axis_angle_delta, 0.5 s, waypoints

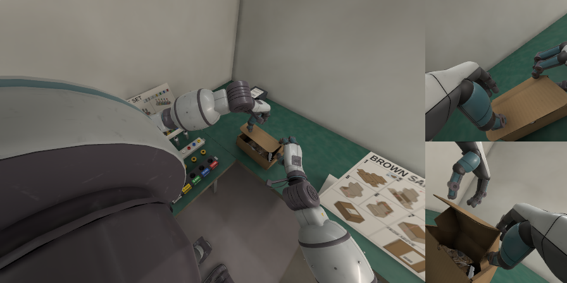R 608 125 950, 56 45 -70, 61 35 71, 40, tips 21 29 153, 29 91 155, 6 89 154. L 587 278 1016, 12 0 -99, -99 3 -12, 57, tips 22 -19 153, 30 -96 154, 6 -97 154. Base. Camera 111 55 1514, 40 46 -80, 75 -66 0

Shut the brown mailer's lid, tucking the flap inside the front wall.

right position: 0.0 -0.2 0.1; gripper: 4.2; thumb: 0.1 -0.3 0.0; index: 0.0 -0.1 0.0; middle: 0.0 0.2 0.0
left position: 3.2 -0.1 -6.8; rotation: -0.06 -1.00 0.00 6.7; gripper: 5.7; thumb: 0.0 0.0 0.0; index: 0.0 0.0 0.0
base: 0.0 0.0 0.0
